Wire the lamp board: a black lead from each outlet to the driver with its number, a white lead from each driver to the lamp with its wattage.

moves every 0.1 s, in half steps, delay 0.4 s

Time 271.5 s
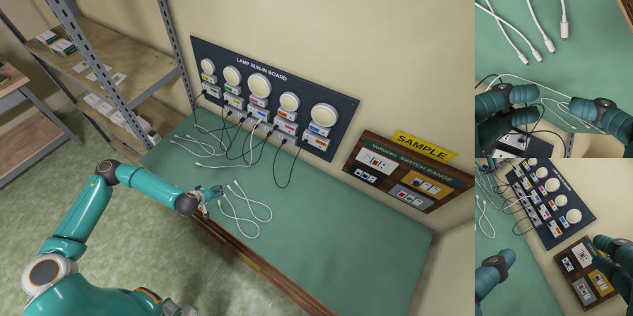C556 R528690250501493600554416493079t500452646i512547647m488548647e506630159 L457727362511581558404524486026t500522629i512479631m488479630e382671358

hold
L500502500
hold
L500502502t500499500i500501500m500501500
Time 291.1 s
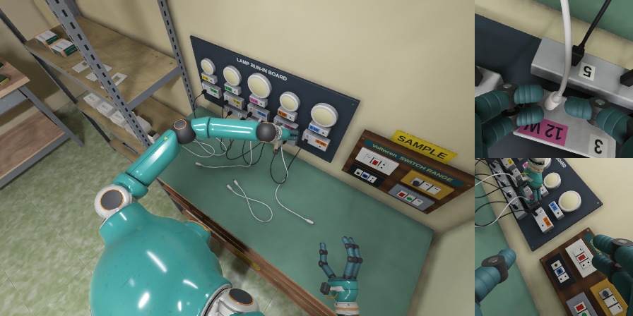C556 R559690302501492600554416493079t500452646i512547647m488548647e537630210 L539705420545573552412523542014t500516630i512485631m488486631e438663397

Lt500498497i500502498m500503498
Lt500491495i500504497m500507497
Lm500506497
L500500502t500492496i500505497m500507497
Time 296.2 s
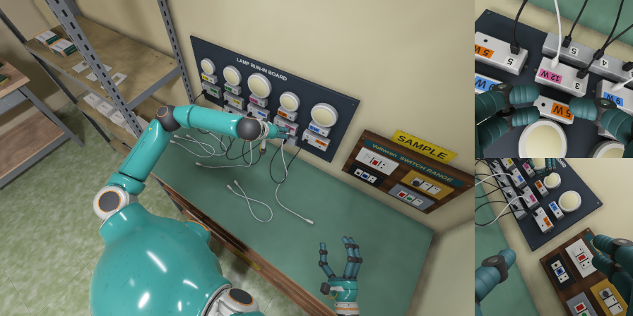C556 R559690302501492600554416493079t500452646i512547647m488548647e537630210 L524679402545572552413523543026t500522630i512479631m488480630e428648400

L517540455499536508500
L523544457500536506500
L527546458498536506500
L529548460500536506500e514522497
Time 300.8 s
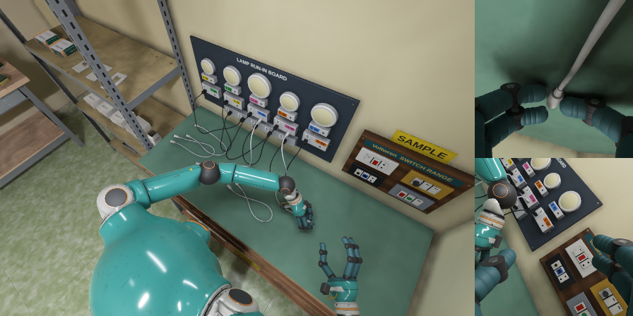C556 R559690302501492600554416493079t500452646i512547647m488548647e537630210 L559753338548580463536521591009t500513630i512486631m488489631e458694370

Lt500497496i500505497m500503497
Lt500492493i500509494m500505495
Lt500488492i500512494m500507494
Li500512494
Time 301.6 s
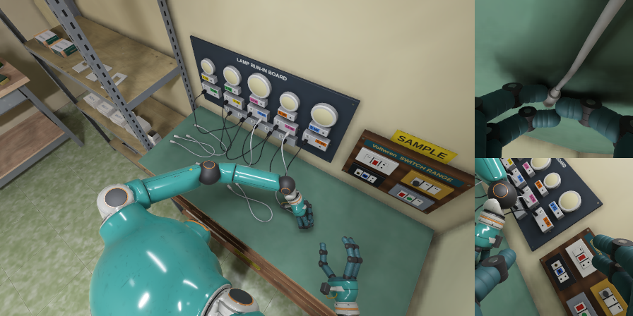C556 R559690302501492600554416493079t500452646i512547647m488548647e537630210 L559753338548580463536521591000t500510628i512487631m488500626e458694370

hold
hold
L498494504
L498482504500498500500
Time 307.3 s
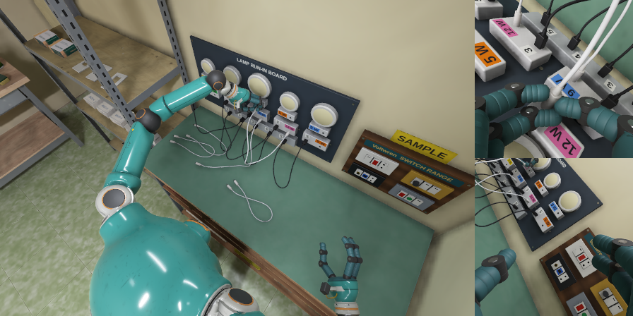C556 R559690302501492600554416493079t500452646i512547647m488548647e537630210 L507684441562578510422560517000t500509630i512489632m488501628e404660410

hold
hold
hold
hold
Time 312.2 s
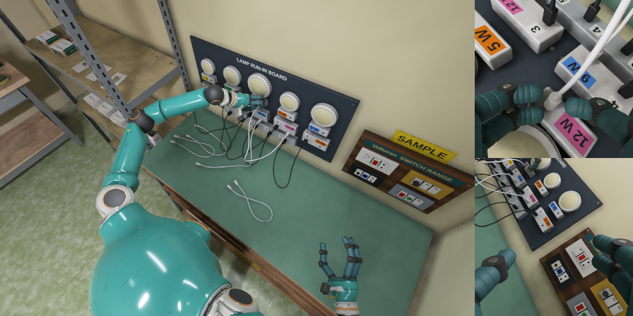C556 R559690302501492600554416493079t500452646i512547647m488548647e537630210 L510684443572562531431566528018t500518629i512483631m488483630e395662411

Lt500502500i500505500m500499500
Lt500499499i500501499m500502499
Lt500498497i500501498
Lt500495498i500502498m500504499
L500500504i500503498
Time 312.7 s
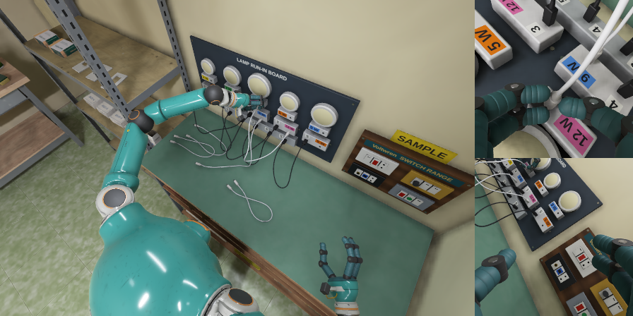C556 R559690302501492600554416493079t500452646i512547647m488548647e537630210 L510684443572562532431567528006t500513630i512490631m488490631e395662411

L502498506m500504498
L501498508t500495498i500505498
L503498508i500506498m500503499
L505500510t500495497
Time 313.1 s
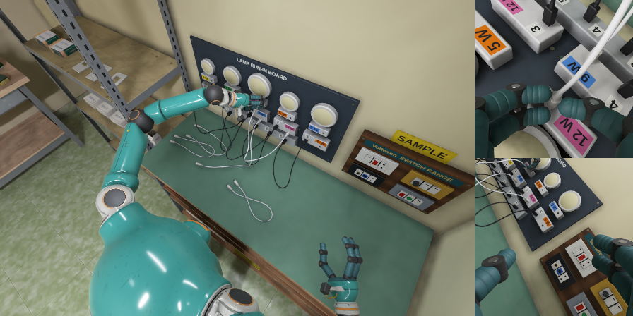C556 R559690302501492600554416493079t500452646i512547647m488548647e537630210 L509684443572562531431566528005t500512629i512489630m488491630e395662411

L505500512t500494497i500507497m500502499
L505500512m500502499
L505498512t500494497i500508496m500502499
L505498512t500493497i500509496m500502499
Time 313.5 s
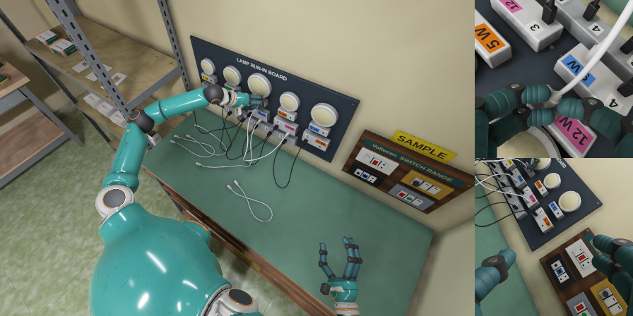C556 R559689301501492600554416493079t500452646i512547647m488548647e537630210 L510684444572562531430566528003t500511629i512489630m488495628e396662411

hold
hold
Lt500492496i500510495m500502499
hold
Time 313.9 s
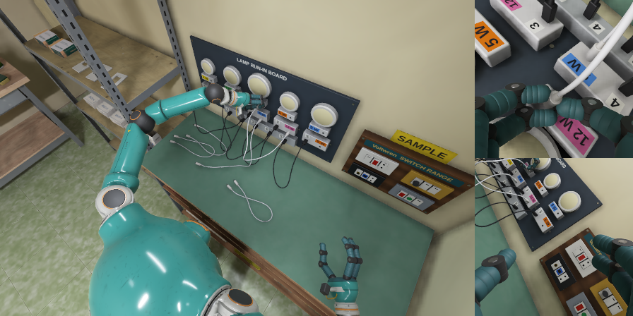C556 R559689301501492600554416493079t500452646i512547647m488548647e537630210 L510684445572562531430566528001t500511628i512489630m488497627e397662411

L505498512
L505498514t500491495i500511494m500501499
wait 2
L502500506t500490494i500512494m500502499
L498500498t500492496i500510496
L498500498t500497499i500504499m500501500
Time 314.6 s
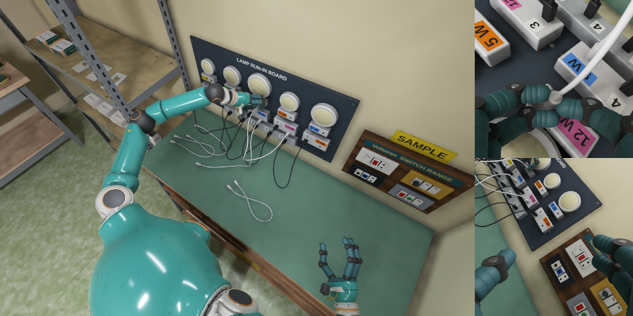C556 R559689301501492600554416493079t500452646i512547647m488548647e537630210 L510684445572562531430566528000t500511628i512489630m488499626e397662411

Lt500501500i500500499m500499501
Lt500503499i500498499m500497500
Lt500504500i500497499m500496500
Lt500505500i500496500m500495500
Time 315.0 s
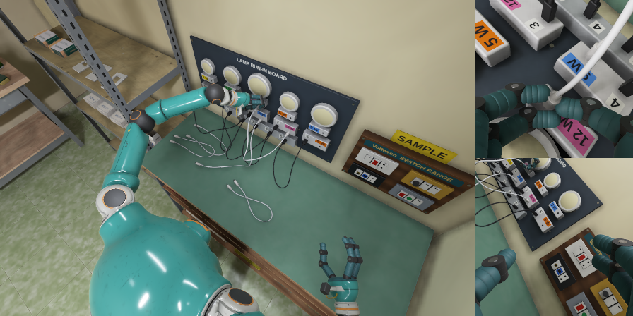C556 R559690302501492600554416493079t500452646i512547647m488548647e537630210 L510684445572562531430566528000t500510628i512489631m488499626e396662411

Lt500506501i500494500m500488502
L500498498t500504501i500496500m500488503
Li500498500m500490503
Lm500493503
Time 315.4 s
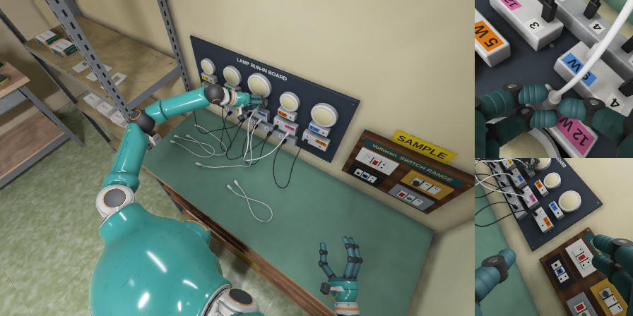C556 R559690302501492600554416493079t500452646i512547647m488548647e537630210 L510684445572562532430566527006t500514628i512486630m488496626e396662411

L500500500t500503500i500498500m500492503
L492494497t500504500i500497500m500491503
L484488493m500491503
L473478486m500497500
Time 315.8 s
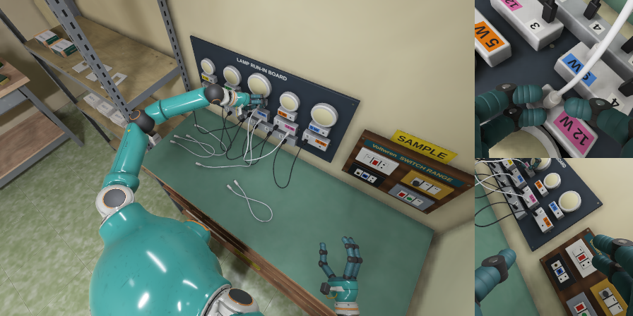C556 R559690302501492600554416493079t500452646i512547647m488548647e537630210 L510684444572562532431566528018t500518629i512482630m488485629e396662411

L463472479m500501499
L450462471
L438456464m500502500e436470492
L440458464e441472490
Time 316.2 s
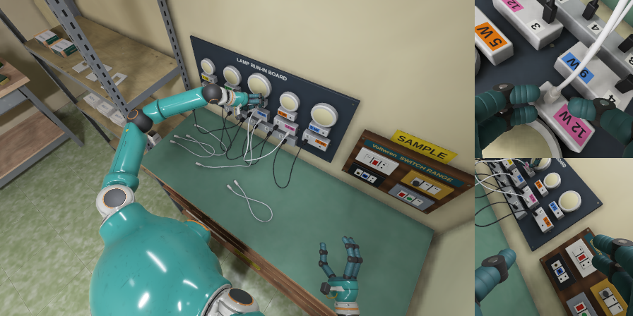C556 R559690302501492600554416493079t500452646i512547647m488548647e537630210 L506681443572562532431566528027t500522629i512479630m488476631e392661411

L452468469e451478489
L473482482
L492494495
hold
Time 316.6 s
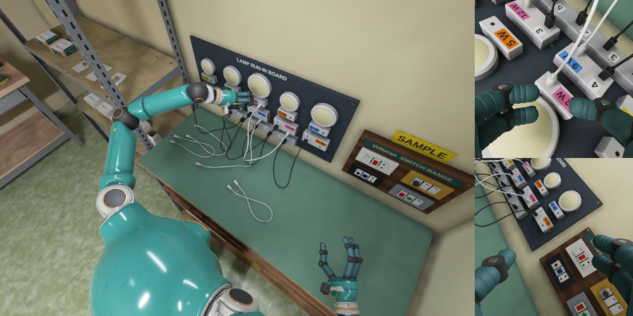C556 R559690302501492600554416493079t500452646i512547647m488548647e537630210 L494672436572562532431566528026t500522629i512479630m488479631e380656409

hold
hold
hold
hold
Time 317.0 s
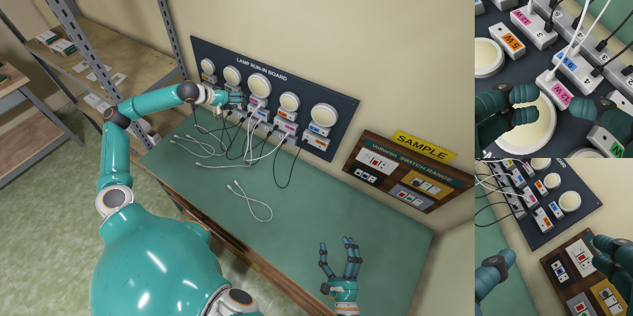C556 R559690302501492600554416493079t500452646i512547647m488548647e537630210 L491670434572562532430566528026t500522629i512479630m488479631e377654408

L500500500
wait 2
L489500481500498502500
L480504463498496506500
L479508454493490514500
L485514453489484519500
L491522451486480523500
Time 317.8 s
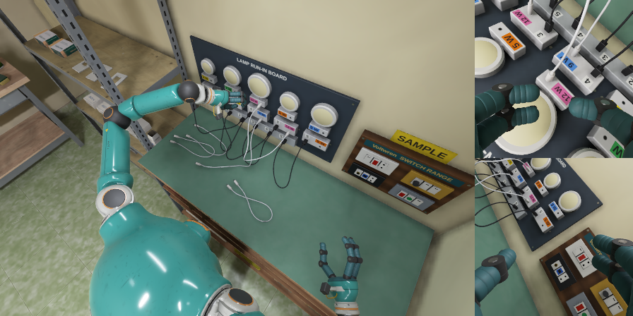C556 R559690302501492600554416493079t500452646i512547647m488548647e537630210 L490670432571563532430566527026t500522629i512479630m488479631e376654408

L493526453486480525500
L495528454486478525500
L497530456486478525500
L499534456486476523500
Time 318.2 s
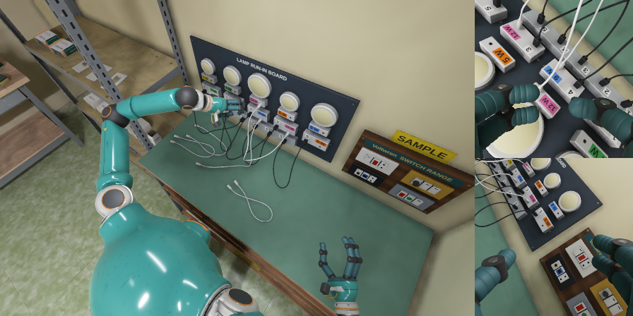C556 R559690302501492600554416493079t500452646i512547647m488548647e537630210 L486673422559573534419557515026t500522629i512479630m488479631e379650408

L501540458486476523500
L501544456487476521500
L501548458487474521500e556498496
L499554456489472519500
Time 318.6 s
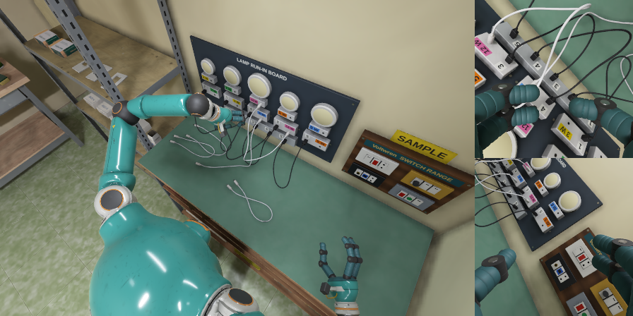C556 R559690302501492600554416493079t500452646i512547647m488548647e537630210 L484680412538586534409542495026t500522629i512479630m488479631e391648408

L497560454491472517500
L495568450493470518500
L493576449497470516500
L491584449503470512500e555524490
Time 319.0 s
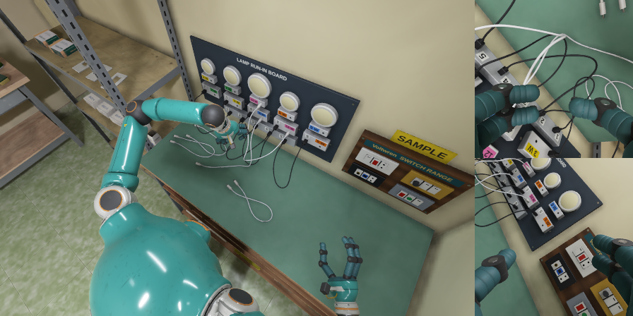C556 R559690302501492600554416493079t500452646i512547647m488548647e537630210 L483691402516593532407525473026t500522629i512479630m488479631e404648408

L487588449509472511500e553508486
L485588451515476509500e557508482
L481588457521478509500e564510476
L480588463525480510500e572516469
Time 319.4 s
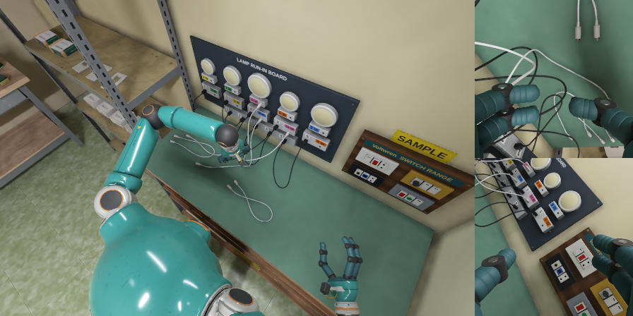C556 R559690302501492600554416493079t500452646i512547647m488548647e537630210 L481708391498595532413514452026t500522629i512479630m488479631e415654406

L480586467527484510500e577514461
L484574475523488510500e567518462
L491554487518492507500e550516467
L494530494510496505500e527508482
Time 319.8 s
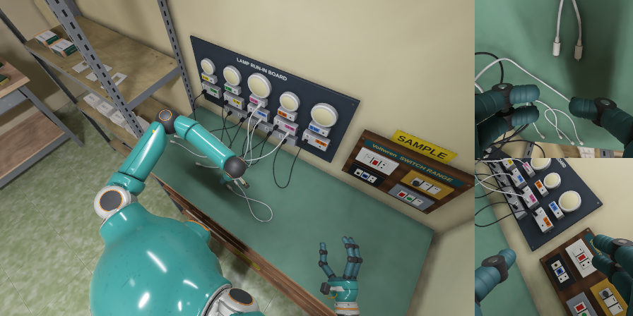C556 R559689302501492600554416493079t500452646i512547647m488548647e537630210 L477727382484588545422517440026t500522629i512479630m488479631e430656401

L498508498502498500500
L500500500
hold
L500502502
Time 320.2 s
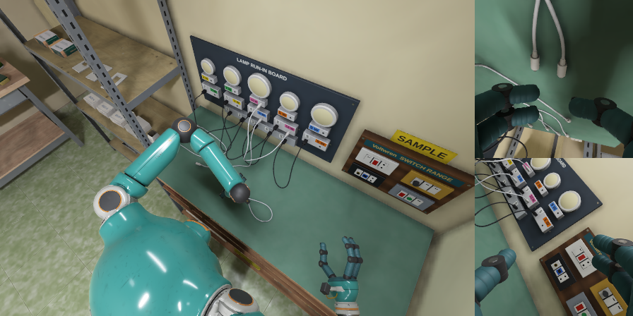C556 R559690302501492600554416493079t500452646i512547647m488548647e537630210 L474740378476580556424521438026t500522629i512479630m488479631e441659394

L493514512t500499500i500501500m500501500
L489528521500502502500t500497500i500503500m500503500
L486538523t500497499i500502499m500503499
L489540519500502500500t500498500i500502500m500503500
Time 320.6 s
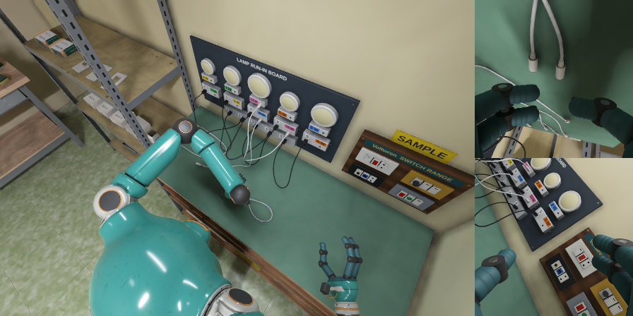C556 R559690302501492600554416493079t500452646i512547647m488548647e537630210 L474740378476580555425521438026t500522629i512479630m488479631e441659394

L493534512t500499499m500502499
L498526506t500496498i500504499m500504498
L500518502t500499500i500501500m500501500
L500514500t500497499i500503499m500503499
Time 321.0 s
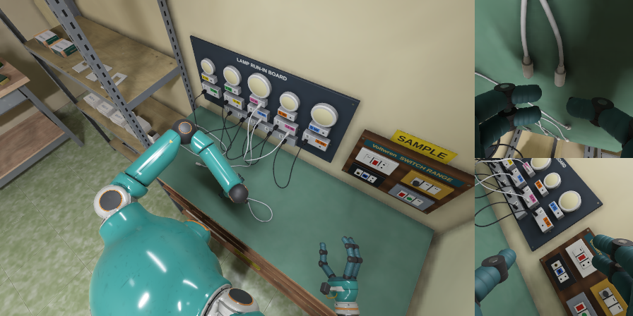C556 R559690302501492600554416493079t500452646i512547647m488548647e537630210 L471747383476580556424520438021t500520629i512481630m488482630e439663396

Lt500501502i500499501m500498501
L500502500
hold
hold
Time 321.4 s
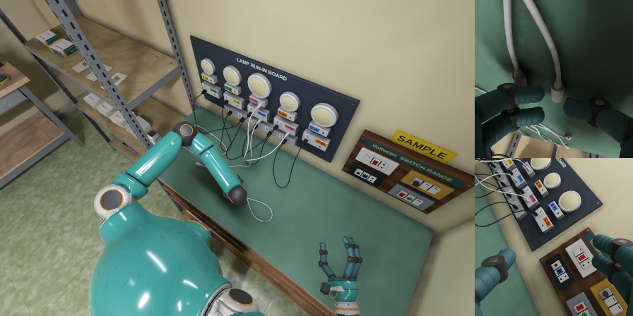C556 R559690302501492600554416493079t500452646i512547647m488548647e537630210 L471752383477580556424521439016t500517628i512484630m488484630e439667396

L498506500
L498512500t500495500i500504500m500504500
Li500505500
L500504500t500495500m500504500
Lt500497500i500505500m500504500
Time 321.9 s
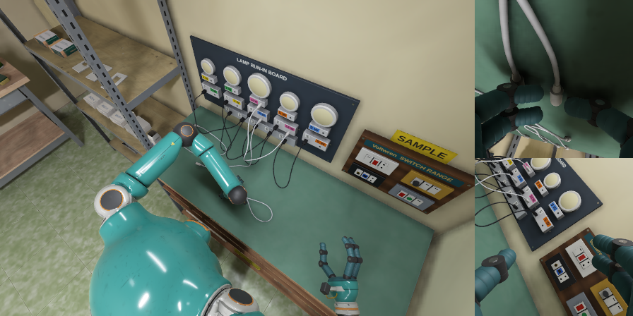C556 R559690302501492600554416493079t500452646i512547647m488548647e537630210 L471752383477580556424521439019t500518630i512483631m488483630e439667396

Lt500497500i500504500m500504500
Lt500497500i500500501m500504501
Lt500502499i500499500m500505500
Lt500502499m500505500
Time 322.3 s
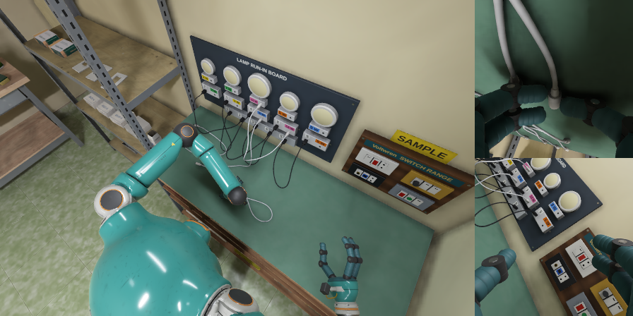C556 R559690301501492600554416493079t500452646i512547647m488548647e537630210 L471753383477580556424521439010t500513630i512487630m488486630e439668396

L500504502m500505500
Lt500496499i500501500m500501499
Lt500491496i500505498m500503498
Lt500487492i500509495m500506495
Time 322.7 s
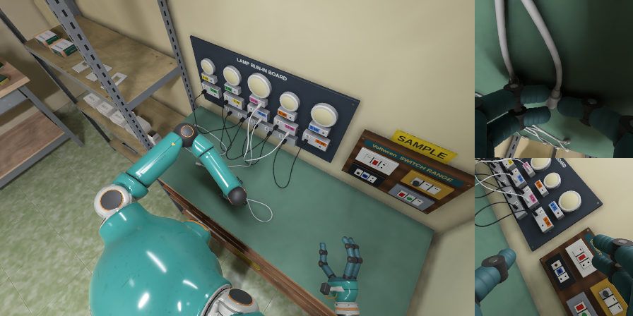C556 R559690302501492600554416493079t500452646i512547647m488548647e537630210 L471753383477580556424521439006t500513630i512488630m488491631e439668396

Lt500488492i500510495m500507495
Lt500488492i500512494m500505497
Lt500489493i500513494m500502501
Lm500503499
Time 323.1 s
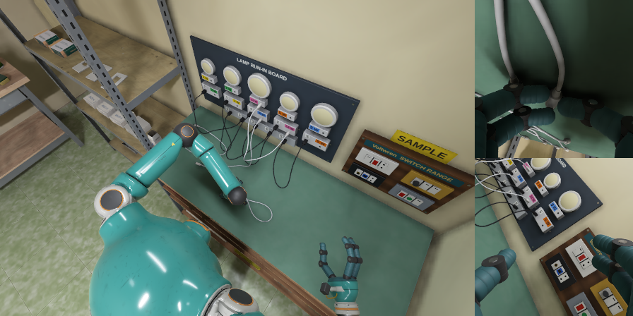C556 R559690301501492600554416493079t500452646i512547647m488548647e537630210 L471753383477580556424521439002t500511629i512488630m488495629e439668396

Lt500489493m500504499
hold
hold
Lt500489493i500515493m500504498
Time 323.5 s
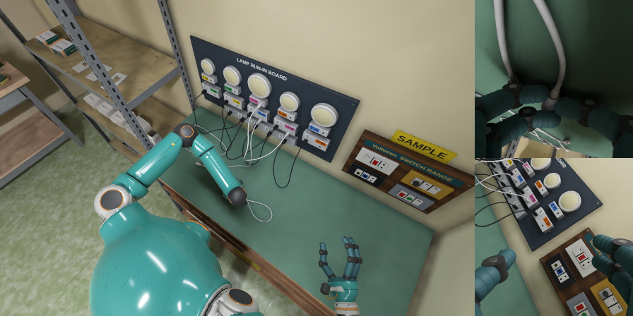C556 R559690301501492600554416493079t500452646i512547647m488548647e537630210 L471753383477580556424521439000t500509629i512487630m488499626e439668396

hold
L500498502
L502488500
L506472494500506500500
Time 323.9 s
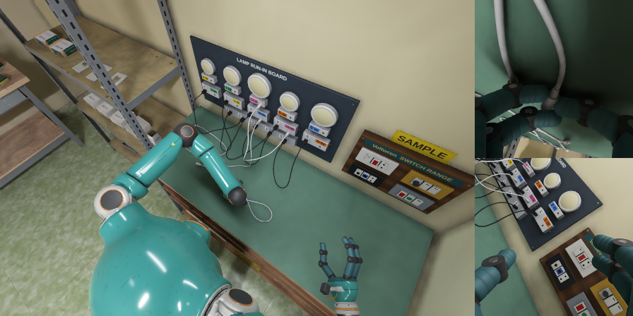C556 R559690301501492600554416493079t500452646i512547647m488548647e537630210 L471753383477580556424521439000t500509629i512487630m488500627e439668396

L509458485500512500500t500492495i500512494m500501499e506464494
L518446473502520500500t500495497i500509496m500498501
L529436462504528498500i500510495m500499500
L539428455504534498500t500493496i500511495m500501500
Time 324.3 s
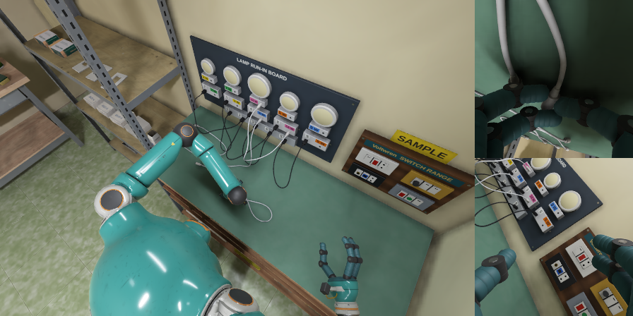C556 R559690302501492600554416493079t500452646i512547647m488548647e537630210 L471751383477580556424521439000t500509629i512488631m488500627e439666396

L545426451504536498500t500491494i500512493m500502499
L551430451504536498500
L557432452504536496500e522450465
L561436456502536494500e516454469
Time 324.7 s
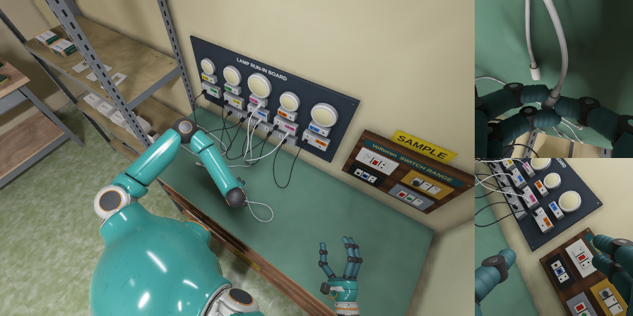C556 R559689302501492600554416493079t500452646i512547647m488548647e537630210 L476738377489579560414523454000t500509630i512488631m488500628e442655393

L565438458502538494500e512460473
L573444463503536492500e510466477
L580446469501536490500e505468478
L586450478499536488500
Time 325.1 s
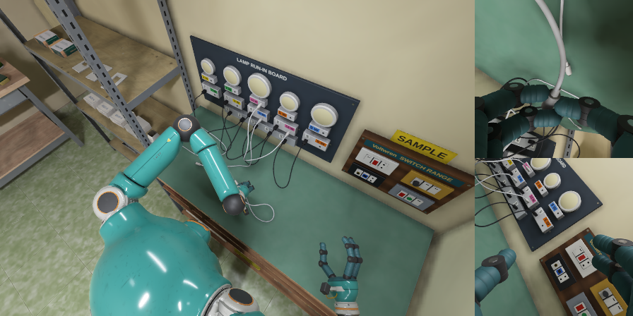C556 R559689302501492600554416493079t500452646i512547647m488548647e537630210 L489723366508577563405526480000t500509630i512488631m488500628e447645386

L591456488497534486500
L594466502493530485500
L597476515489526485500t500490493i500514492m500503498
L598488529483522485500t500488492i500515491m500504497
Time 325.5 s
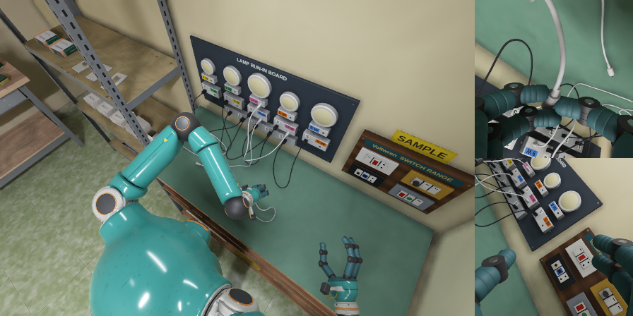C556 R559689302501492600554416493079t500452646i512547647m488548647e537630210 L506710358530575558406532507000t500509630i512488631m488500628e448638381

L595496541479518485500e490534525
L589506554477514486500t500487492i500516491m500505497e490540525
L584514564475512490500e495548522
L579520572472510492500e501554516
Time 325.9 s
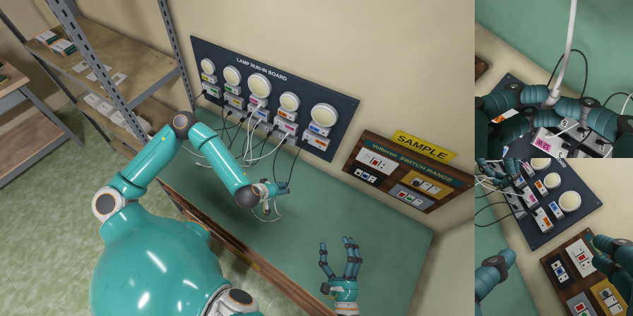C556 R559690302501492600554416493079t500452646i512547647m488548647e537630210 L528704359549575545413543524000t500509630i512488631m488500627e447641384

L573528577470508494500e507558509
L559526572472506496500
L546518561478504499500
L527514540486502499500
